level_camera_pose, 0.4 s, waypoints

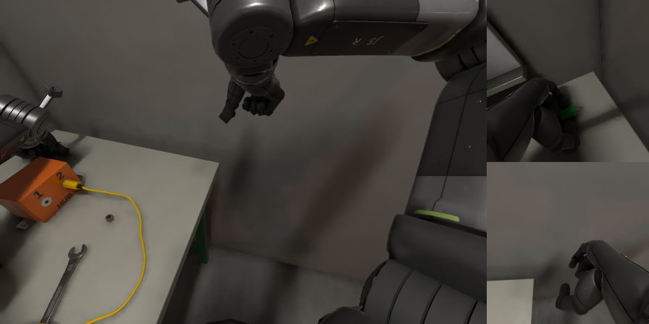R 9 203 339, -25 95 19, 60 0 80, 18, tips 17 24 106, 17 70 108, 6 44 74, -10 40 66, -22 39 59. L -523 435 429, 4 95 31, 99 0 -14, 17, tips 17 -25 106, 17 -69 107, 6 -43 74, -10 -40 66, -22 -39 60. Base. Head -33 36. Camera 431, 7 70 71, 99 -10 0
R502551335475595519560500580018t500500500i500500500m500500500r500500500l500500500 L369609357504595531599500486017t500500500i500500500m500500500r500500500l500500500 B500500500 E500500

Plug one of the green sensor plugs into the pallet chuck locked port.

Rt500499500m500500499 L369609357504595531599500486007t500495500i500509500l501500500 E501500
